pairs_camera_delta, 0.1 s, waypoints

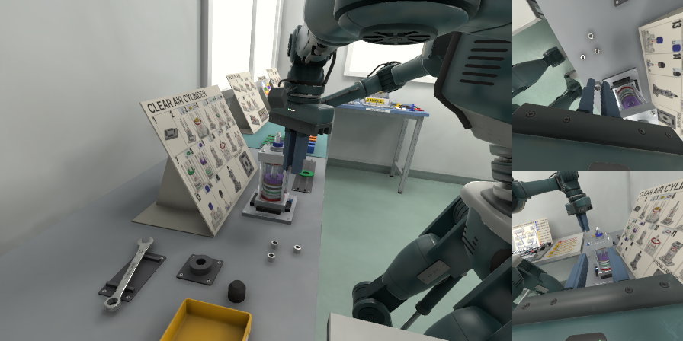R 114 -142 864, -32 33 -89, -95 -18 27, 34. L 70 -10 562, -9 92 37, -65 -34 68, 12. Base. Camera 1143, 7 -93 -37

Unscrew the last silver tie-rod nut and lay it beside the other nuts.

R: position x=+0 y=+0 z=+0 rotation rx=+0.2 ry=+0.0 rz=+0.1 | L: position x=+7 y=+83 z=-23 rotation rx=-1.3 ry=+8.9 rz=+2.9 grip=-12 | base forward=+0 left=+0 turn_left=+0.0
